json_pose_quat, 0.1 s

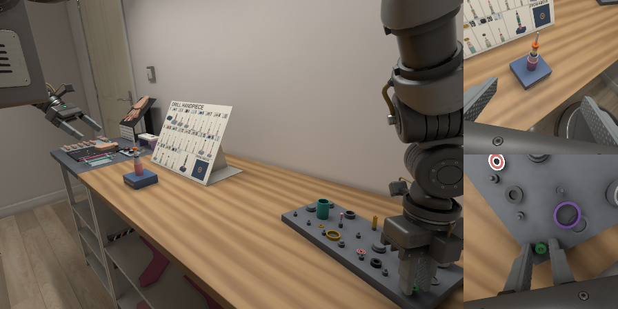R 171 -754 41, 0 0 -100, 37 -93 0, 22. L 542 129 210, 13 -72 -68, -98 -18 0, 110. Camera -221 -543 390, 93 21 -31, 20 -98 -5
{"right": {"position": [0.171, -0.754, 0.041], "rotation": [0.002, 0.982, 0.187, 0.000], "gripper": 0.022}, "left": {"position": [0.542, 0.129, 0.210], "rotation": [0.257, 0.703, -0.587, 0.310], "gripper": 0.110}}

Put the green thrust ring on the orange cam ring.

{"right": {"position": [0.171, -0.754, 0.040], "gripper": 0.009}, "left": {"position": [0.542, 0.130, 0.210]}}
